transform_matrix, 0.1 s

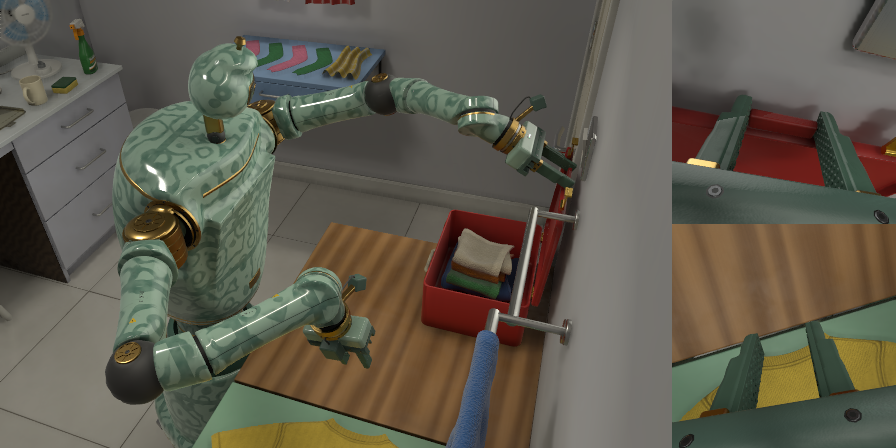R 509 -265 152, 21 25 -95, 98 -7 20, 34. L 819 129 363, 88 -1 -47, -2 -100 -1, 50. Base. Camera 752 -948 1026, -29 74 -61, 94 34 -4
right matrix: 0.016 0.978 0.208 0.509 0.966 -0.069 0.250 -0.265 0.259 0.197 -0.946 0.152; gripper: 0.034
left matrix: 0.468 -0.017 0.884 0.819 -0.013 -1.000 -0.012 0.129 0.884 -0.006 -0.468 0.363; gripper: 0.050
base: 0.000 0.000 0.000

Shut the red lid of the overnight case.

left matrix: 0.479 -0.022 0.878 0.806 -0.019 -1.000 -0.015 0.130 0.878 -0.010 -0.479 0.365; gripper: 0.044
